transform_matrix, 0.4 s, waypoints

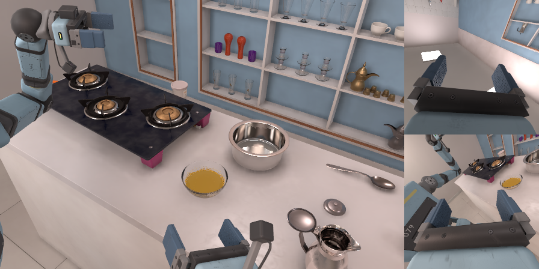R 533 -47 1210, -22 97 -7, 92 18 -34, 94. L 395 440 1388, 98 -18 -7, 18 98 5, 94. Camera 472 -360 1662, 16 78 -61, 98 -20 0
right matrix: 0.319 0.923 -0.216 0.533 0.138 0.180 0.974 -0.047 0.938 -0.341 -0.070 1.210; gripper: 0.094
left matrix: -0.059 0.182 0.982 0.395 0.065 0.982 -0.178 0.440 -0.996 0.054 -0.070 1.388; gripper: 0.094

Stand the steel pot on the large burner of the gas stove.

left matrix: -0.078 0.201 0.977 0.404 0.097 0.976 -0.193 0.441 -0.992 0.080 -0.096 1.379; gripper: 0.090
